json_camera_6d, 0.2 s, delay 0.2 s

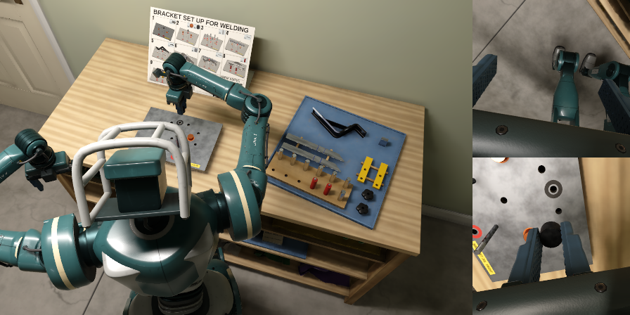R -197 -178 1387, -1 55 83, 30 -79 53, 22. L -544 75 1187, -1 54 84, 96 -24 17, 110. Base. Camera 1200, 1 -54 -84
{"right": {"position": [-0.197, -0.178, 1.387], "rotation": [-0.954, -0.257, 0.156, 0.301, -0.793, 0.531], "gripper": 0.022}, "left": {"position": [-0.544, 0.075, 1.187], "rotation": [-0.291, -0.806, 0.516, 0.957, -0.238, 0.167], "gripper": 0.110}, "base": [0.000, 0.000, 0.000]}

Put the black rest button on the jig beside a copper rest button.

{"right": {"position": [-0.217, -0.157, 1.446], "rotation": [-0.958, -0.246, 0.149, 0.288, -0.801, 0.524], "gripper": 0.000}, "left": {"position": [-0.543, 0.075, 1.187], "rotation": [-0.291, -0.805, 0.516, 0.957, -0.239, 0.167], "gripper": 0.110}, "base": [0.000, 0.000, 0.000]}
